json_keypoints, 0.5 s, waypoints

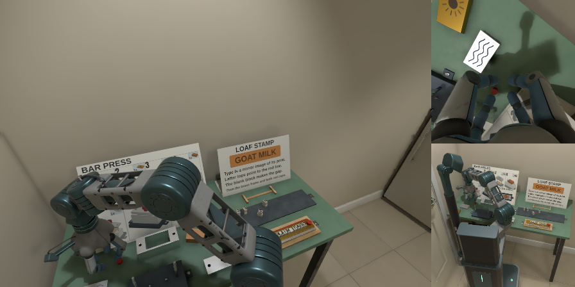R 503 256 825, 0 0 -100, 93 -36 0, 33, tips 0 -26 158, 26 0 157, 0 26 157, -37 0 157. Base. Camera 19 121 1475, 74 -41 -53, -48 -88 0
{"arm": {"points": [503.2, 255.3, 944.9, 478.0, 265.2, 824.9, 527.8, 246.0, 824.8], "thumb": [0.0, -26.3, 157.6], "index": [26.1, 0.0, 157.4], "middle": [0.0, 26.1, 157.3], "ring": [-37.0, 0.0, 157.4]}, "base": [0.0, 0.0, 0.000]}

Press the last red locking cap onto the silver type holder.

{"arm": {"points": [492.2, 215.2, 956.2, 475.2, 236.8, 836.3, 510.0, 194.7, 836.2], "thumb": [0.0, -26.7, 157.0], "index": [27.0, 0.0, 157.3], "middle": [0.0, 27.0, 157.3], "ring": [-26.4, 0.0, 157.5]}}
